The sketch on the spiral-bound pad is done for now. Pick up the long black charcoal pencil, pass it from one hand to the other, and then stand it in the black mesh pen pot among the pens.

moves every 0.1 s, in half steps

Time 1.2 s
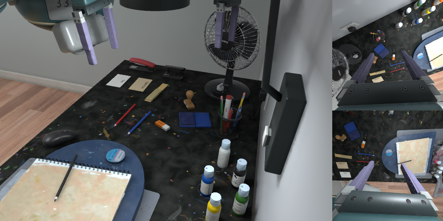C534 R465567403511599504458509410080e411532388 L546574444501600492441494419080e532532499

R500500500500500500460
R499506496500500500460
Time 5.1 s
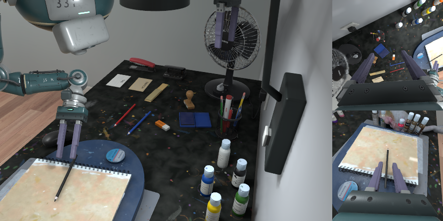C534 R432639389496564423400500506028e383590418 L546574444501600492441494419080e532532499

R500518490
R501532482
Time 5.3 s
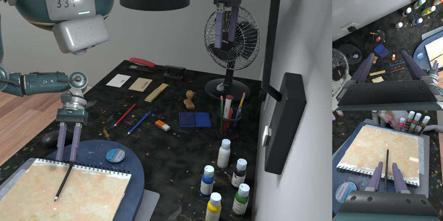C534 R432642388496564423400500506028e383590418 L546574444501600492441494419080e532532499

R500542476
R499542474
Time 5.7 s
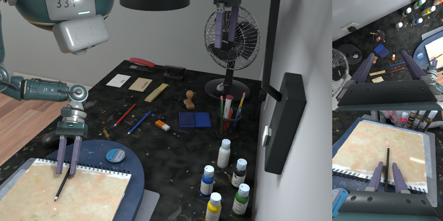C534 R432649383496564423400500506028e384590418 L546574444501600492441494419080e532532499

R501514492
R500506498
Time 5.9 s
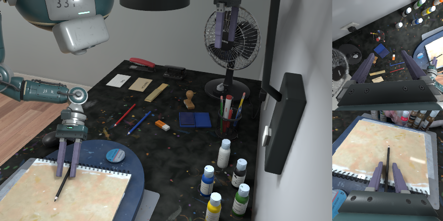C534 R432651382496564424400500505028e384590418 L546574444501600492441494419080e532532499

R500502500
hold
R500500500500500500490
R500500500500500500490
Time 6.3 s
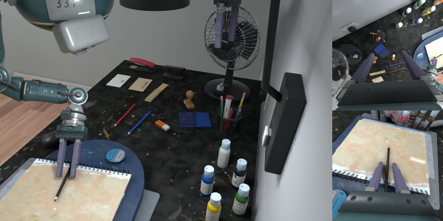C534 R432651382496564424400500505028e385590418 L546574444501600492441494419080e532532499

R500500500500500500490
R500500500500500500490
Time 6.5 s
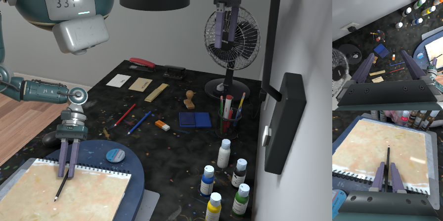C534 R432651382496564424400500505018e385590418 L546574444501600492441494419080e532532499

R500500500500500500491
R500500500500500500491
R500500500500500500491
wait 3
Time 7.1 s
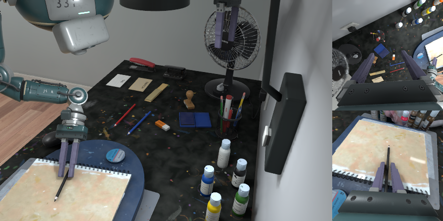C534 R432651382496564424400500505013e384590418 L546574444501600492441494419080e532532499

R500500500500500500494
hold
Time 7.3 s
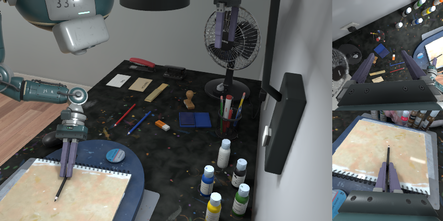C534 R432651382496564424400500505007e384590418 L546574444501600492441494419080e532532499

hold
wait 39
R500490500
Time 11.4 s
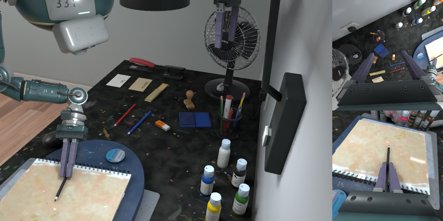C534 R432651382496564424400500505007e384590418 L546574444501600492441494419080e532532499

R502476500500496500500 L500500498500500500460
R508460501500486502500 L499504494498498502460
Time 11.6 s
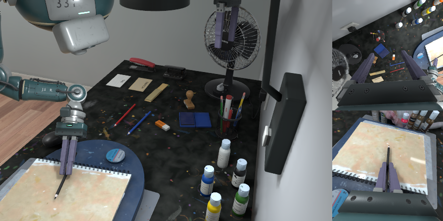C534 R432648382498564424400500503007e384590417 L546574444501600492441494419080e532533499

R513452502499476504500 L498508488497498505460
R517454503497468507500 L494514481495494507500
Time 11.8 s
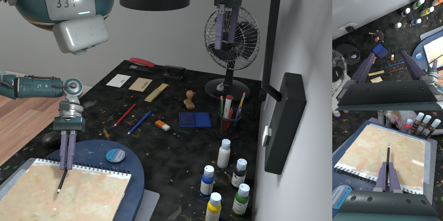C534 R434643383504564423400499493007e381589415 L546575442499600490442492419075e532533499

R518458501497464507500 L493518473494492511500
R521464502497462507500 L490522465492488514460
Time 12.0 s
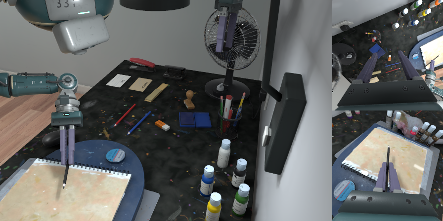C534 R436638383513564424402496480007e378587412 L545577439495599488446487417057e532536497

R521468502497462507500 L487522462491486516467
R523472504497460507500 L483524461489486518500
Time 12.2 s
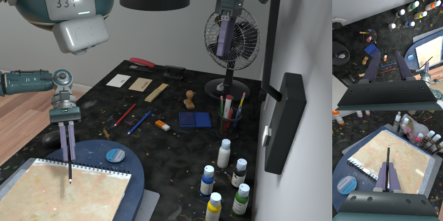C534 R438635383522563426406493467007e375585409 L544579435490598484451481415039e533538495

R525472503497460507500 L479526461489486518500
R527472505497462507500 L477526464489486516500
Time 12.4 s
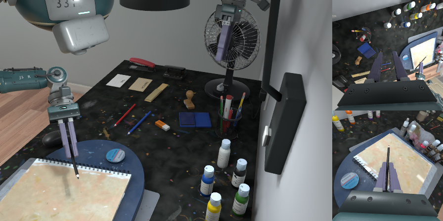C534 R441632383531563429412491454007e373582406 L541582431484597480457475413029e533540493

R529474505495462505500 L475526464489486518500
R531476504495462505500 L471524467489486518500
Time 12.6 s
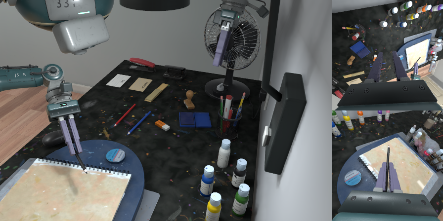C534 R444630384539563432419488442007e371580403 L539585427479595475463469412029e533542493

R531476504495460505500 L469524465489486518500
R532476506495460505500 L466524468489488516500
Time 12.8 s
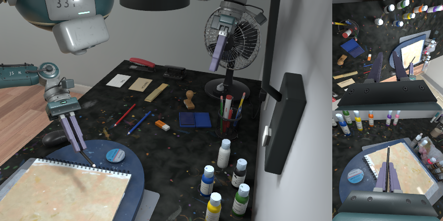C534 R447627384547563438428485432007e370577401 L535587424474592471470464412029e533543493

R532478506495460505500 L464524468489488518500
R534478506494460503500e495464471 L460524471489486518500
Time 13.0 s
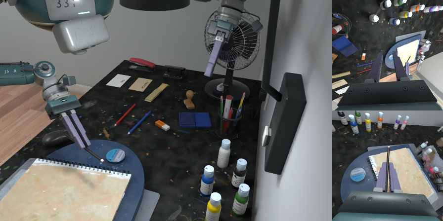C534 R450625385554562444439483422007e369574398 L531590421470589466476458412029e533544493

R534480506494460503500 L458524469489486518500
R534482506494462503500 L454524472489486516500
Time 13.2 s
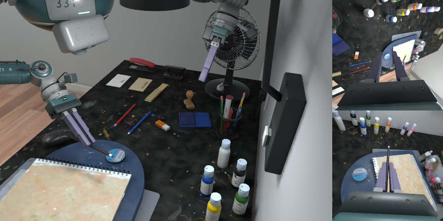C534 R453623386560562449448481417007e369570395 L528592419467587462481455413029e532544494

R534482508494462503500 L452526472489486518500
R534484506494460503500 L450526473489486518500
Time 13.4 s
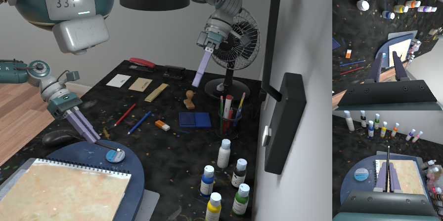C534 R457621387567561458463478410007e369567393 L522595415463582456491450414029e532545495

R532484506494460503500 L448524473489488516500
R534486506494462503500 L442524474489488516500
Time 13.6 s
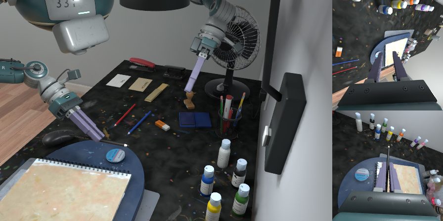C534 R461619387571561467477476406007e369563390 L516598412460578451497446416029e532546496

R532488506494462501500 L443526476489488518500
R532488506492460501500 L441526476489486518500
